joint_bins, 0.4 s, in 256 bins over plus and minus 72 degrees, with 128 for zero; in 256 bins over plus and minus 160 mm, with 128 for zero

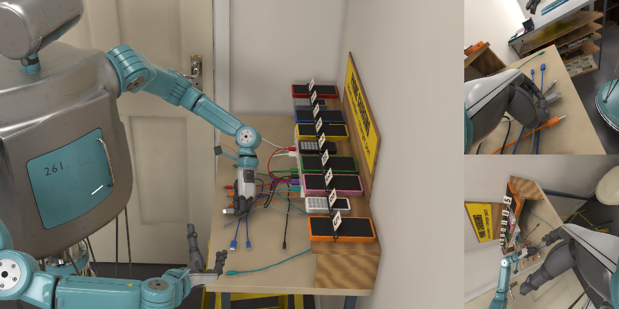R joints 55 7 -64 57 -60 63 -124, 433 125 200, -59 78 21, 35 48 -80, 96, tips 15 -12 123, 21 106 124, 4 106 125. L joints -31 50 17 95 95 -57 -53, 264 422 10, -14 -22 -97, -84 54 0, 0, tips 17 -39 105, 19 -53 109, 7 -45 63. Torso joints 416. Base. Camera 1093 -535 1072, -55 62 -56, 75 67 0

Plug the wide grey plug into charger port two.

128 128 128 127 128 128 128 255 128 128 128 128 128 128 128 128 128 128 125 125 129 126 130 128 0 128 128 128 128 128 128 128 128 128 128 128 128 128
